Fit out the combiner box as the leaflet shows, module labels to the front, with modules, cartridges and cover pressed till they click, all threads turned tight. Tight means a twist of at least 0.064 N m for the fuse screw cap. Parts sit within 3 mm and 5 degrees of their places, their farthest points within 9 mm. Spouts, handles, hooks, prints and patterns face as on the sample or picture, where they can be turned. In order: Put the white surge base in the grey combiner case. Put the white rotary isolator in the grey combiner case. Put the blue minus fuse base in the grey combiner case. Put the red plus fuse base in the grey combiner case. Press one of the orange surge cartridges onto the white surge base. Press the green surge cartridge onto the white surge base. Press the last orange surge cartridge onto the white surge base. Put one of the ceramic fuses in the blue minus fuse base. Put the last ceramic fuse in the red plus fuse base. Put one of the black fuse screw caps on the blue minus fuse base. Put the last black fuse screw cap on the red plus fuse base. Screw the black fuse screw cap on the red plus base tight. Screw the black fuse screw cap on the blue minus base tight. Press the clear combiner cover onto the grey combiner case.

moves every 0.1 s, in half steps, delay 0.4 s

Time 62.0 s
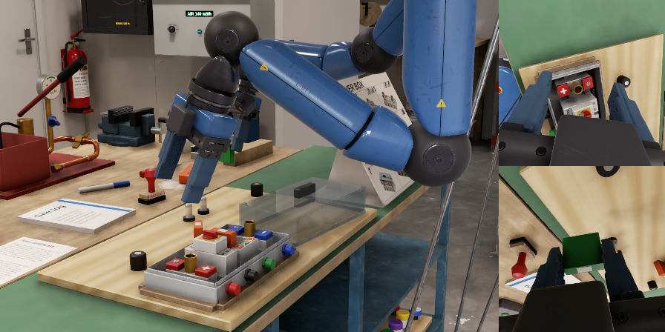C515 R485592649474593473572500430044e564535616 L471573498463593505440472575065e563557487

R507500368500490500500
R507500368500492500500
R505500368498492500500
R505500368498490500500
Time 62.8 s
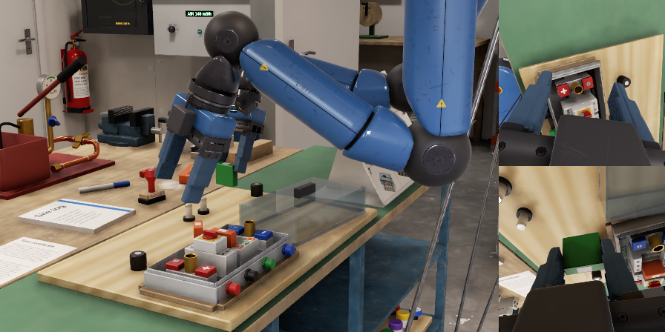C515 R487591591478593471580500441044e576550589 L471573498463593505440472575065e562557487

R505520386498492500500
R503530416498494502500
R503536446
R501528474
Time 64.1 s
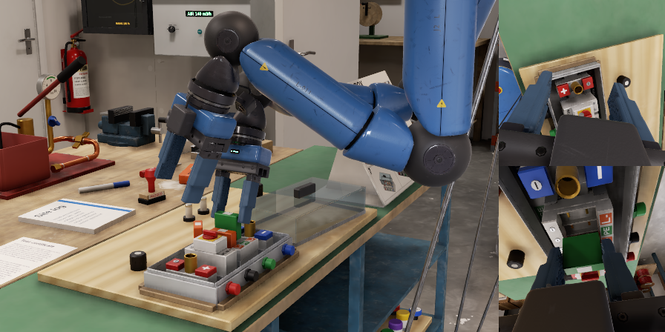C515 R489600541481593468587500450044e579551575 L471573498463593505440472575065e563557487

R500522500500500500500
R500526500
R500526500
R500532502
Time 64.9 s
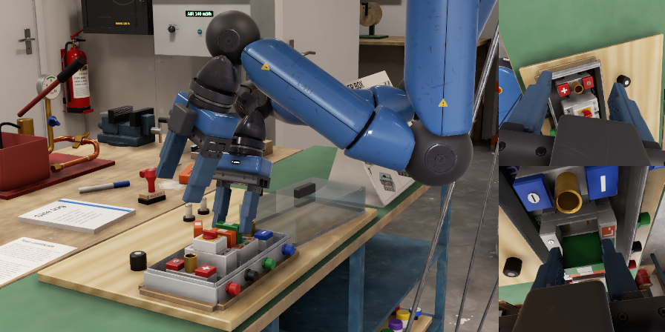C515 R489605541481592467587500451044e579551575 L472573498463593505440472575065e563557487

hold
hold
R500526500502500498500
R500514500
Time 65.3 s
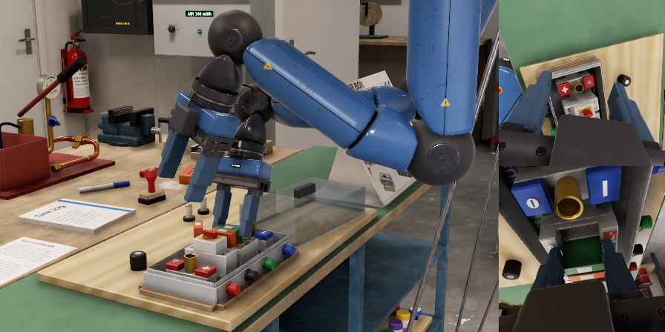C515 R489606541481592466587500451044e578551575 L472573498463593505440472575065e563557487

R500506500
R500500500500498500511
hold
hold
hold
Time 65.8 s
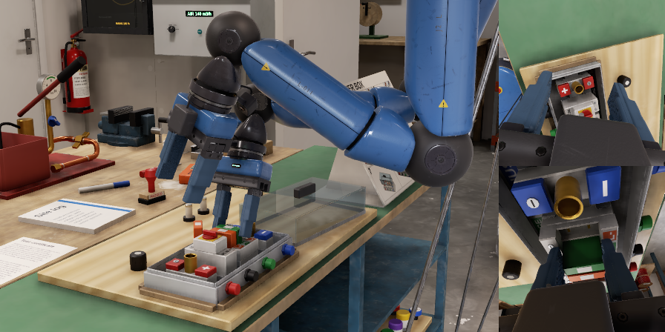C515 R489606541481592466587500451044e579551575 L472573497463593505440472575065e563557487

hold
hold
R500498500
R500488500 L501500504
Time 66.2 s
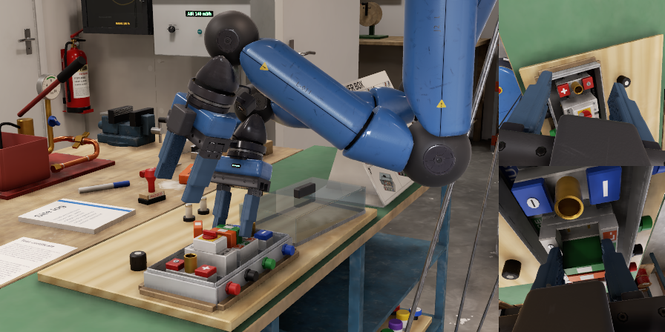C515 R489606541481592466588500452046e579551575 L471573497463593505440472575065e562557487

R500474500 L501500510498502500500
R499452506502502502500 L501500526496506498500
R496434516505508505500 L500500546497512496500
R493442541509516505500 L497500570497518494500
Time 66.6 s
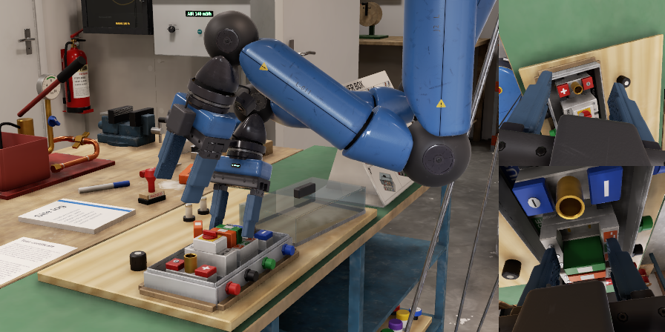C515 R489606541481592466588500452055e579551575 L471573498463593505440472575065e562557487

R489462567509526505480 L496500590497522492500
R484482597509536505500 L497510602497526492500
R480496620507542505500 L498524607497526494500
R479500630505546505500 L498542609497526494500
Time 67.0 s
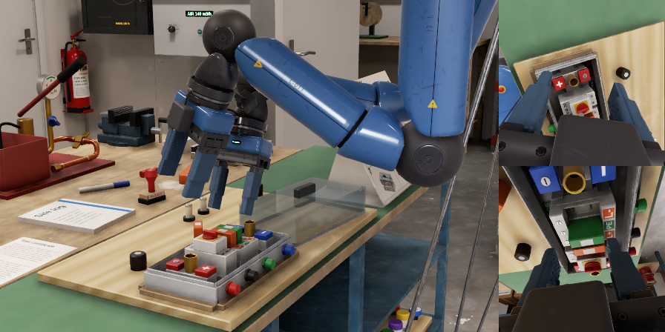C515 R489594544477592469586504448055e580552575 L471573505466594505445475580065e560557487

R479500630501546504500 L498556609497528492500
R479500628498546502500 L498566607496528487500
R481502629496546501500 L499570605494528487500
R481512629494544503500 L499566601494528485500
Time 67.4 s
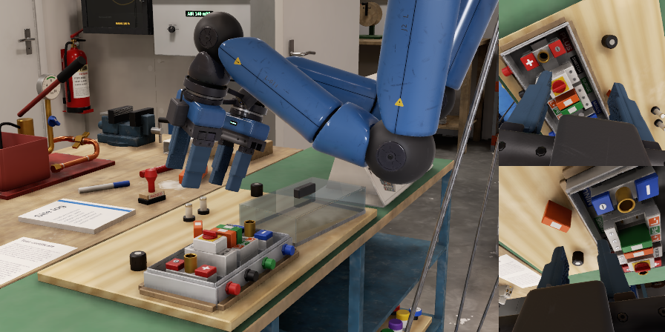C515 R485591567467593483567510427035e582553579 L471577528472596508459481589065e551557490

R482524623492542503500 L500558593492524483500
R484536605489536505500 L500544577490520483500
R487540583489528505500 L501532557492516483500
R494532550492518503500 L502518531494508487500
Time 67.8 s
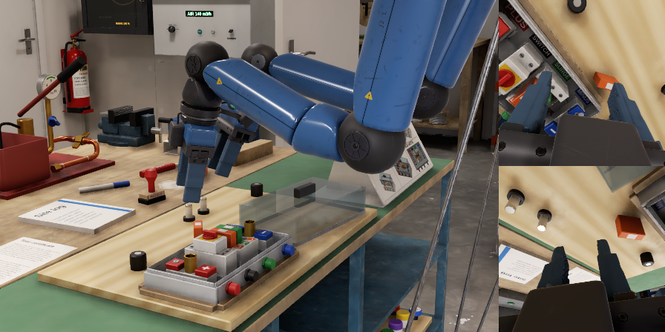C515 R480591596461592493538509408035e581552585 L470591551483598508478489597065e543555499

R497516524496508503500 L502506512495504491500
hold
R500500500 L500500498
R500500498500500500500 L500500498500500500500
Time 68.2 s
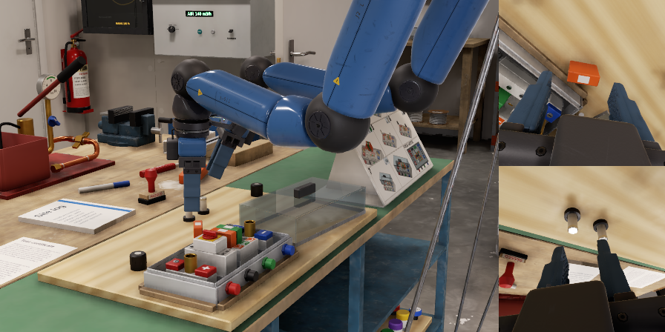C515 R477599617458591496514501401035e578550592 L470601567497600502491498600065e532550511

hold
hold
L500508500
L500518500
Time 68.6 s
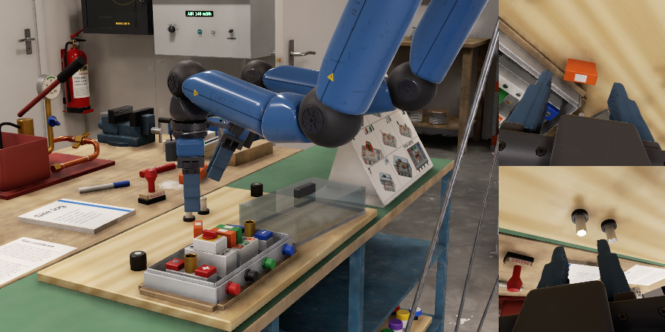C515 R477601619457590495512500401035e577550594 L471601567500600500492500600065e529549513

L500536500
L502550500
L502552500
L500544500
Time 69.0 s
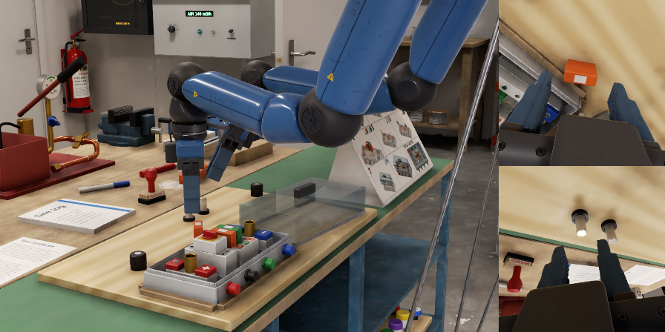C515 R477601619457590495512500401035e577550594 L471602568500600500492500600065e529549513

L500526500500500500500
L500512500
hold
hold
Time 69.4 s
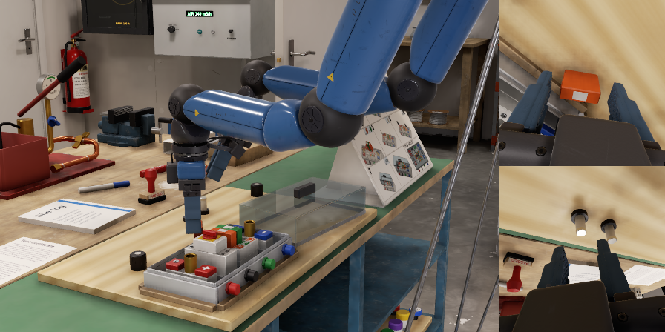C515 R477601619457590495512500401035e577550594 L471613568500600500492500600065e530549513

L502498498500500500460
L502500498500500500460
L500500500500500500460
L500500500500500500460
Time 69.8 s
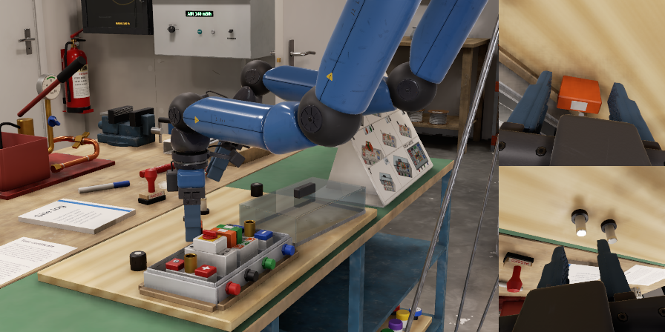C515 R477601619457590495512500401035e577550594 L471615568500600500492500600065e529549514

L500498500500500500460
L500498500500500500490
L500500500500500500490
L500500500500500500490
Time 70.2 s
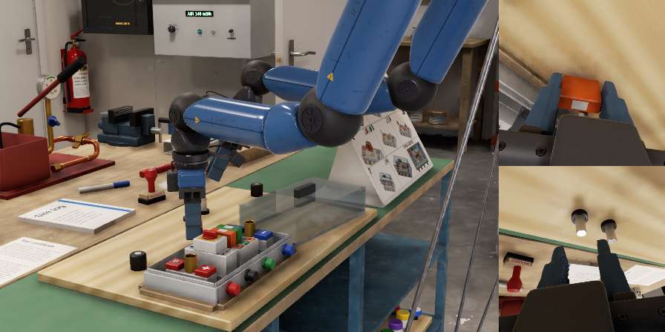C515 R477601619457590495512500401035e577550594 L471615568500600500492500600044e529549514

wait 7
L502490498500502500500
L502476496500506500500
L507450493500520500500
L514426488500540500500
L523416479500564500500
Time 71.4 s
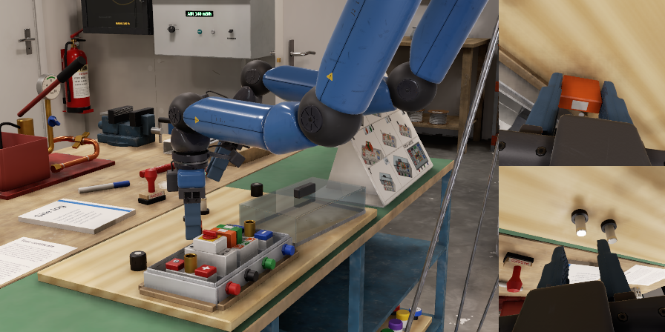C515 R477601619457590495512500401035e577550594 L471615568500600500492500600044e529549514

L530420470498584498500
L533444466498594498500
L535470464500600500500
L535490464500602500500
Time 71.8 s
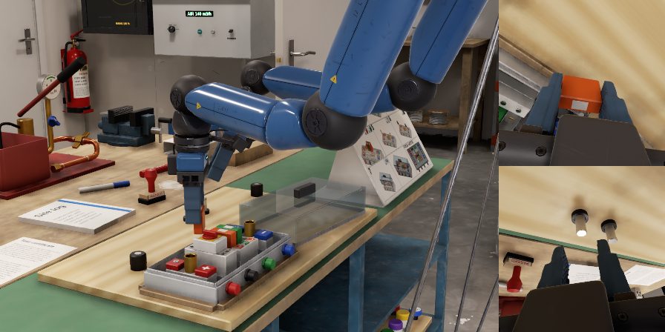C515 R477601619457590495512500401035e577550594 L472607567500600500503500600044e531550512

L535498464500602500500
L535500464498602500500
L535500466500600500500
L532500468500594500500
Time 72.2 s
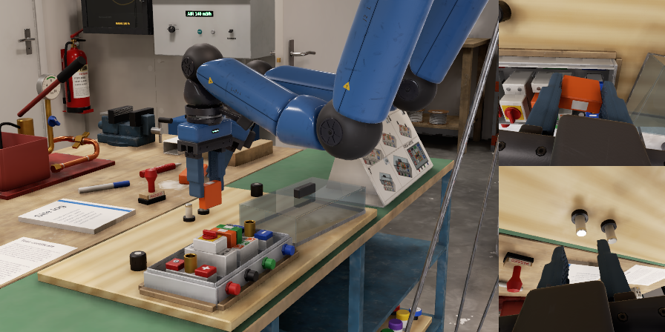C515 R477601619457590495512500401035e577550594 L479592559500600501570500571044e537553506

L530502470500586500500
L521512478500564500500
L514524486500540500500
L507534493498520500500
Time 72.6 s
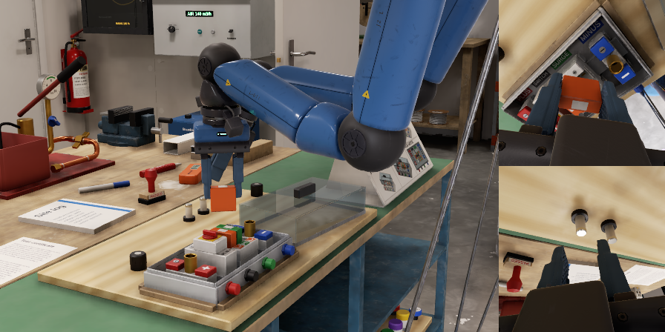C515 R477601619457590495512500401035e577550594 L487592551500600501600500502044e544556500

L502536498500508500500
L500524500
L500512500
hold
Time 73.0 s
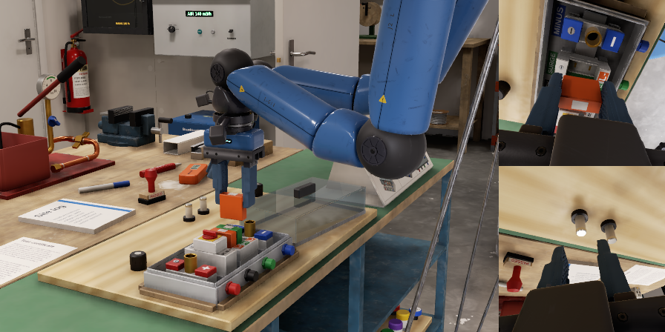C515 R477601619457590495512500401035e577550594 L492595546500600501589500454044e550557495

hold
hold
L500502500
L500506500498498500500
